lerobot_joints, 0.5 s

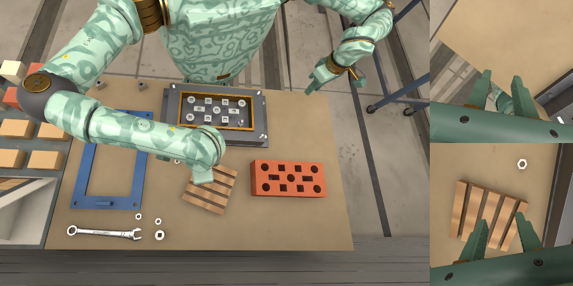R joints 110 48 -101 107 -116 103 -53, 480 -240 111, -1 1 -100, -98 20 1, 41. L joints 68 61 -53 136 135 -134 -53, 355 242 109, 1 0 -100, 13 -99 0, 31. Torso joints 279. Base. Camera 581 -295 691, -26 21 -94, 37 92 10
{"right_j1.pos": 110.0, "right_j2.pos": 48.4, "right_j3.pos": -101.2, "right_j4.pos": 106.6, "right_j5.pos": -116.3, "right_j6.pos": 102.7, "right_j7.pos": -53.0, "right_grip.pos": 37, "left_j1.pos": 68.4, "left_j2.pos": 61.1, "left_j3.pos": -53.3, "left_j4.pos": 136.4, "left_j5.pos": 135.5, "left_j6.pos": -134.1, "left_j7.pos": -53.1, "left_grip.pos": 28, "t1.pos": 279.2, "forward.pos": 0.0, "left.pos": 0.0, "turn_left.pos": 0.0}

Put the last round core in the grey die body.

{"right_j1.pos": 108.6, "right_j2.pos": 48.6, "right_j3.pos": -102.3, "right_j4.pos": 78.2, "right_j5.pos": -116.2, "right_j6.pos": 104.2, "right_j7.pos": -52.9, "right_grip.pos": 40, "left_j1.pos": 68.5, "left_j2.pos": 61.0, "left_j3.pos": -53.3, "left_j4.pos": 136.4, "left_j5.pos": 135.5, "left_j6.pos": -134.1, "left_j7.pos": -53.1, "left_grip.pos": 28, "t1.pos": 279.2, "forward.pos": 0.0, "left.pos": 0.0, "turn_left.pos": 0.0}
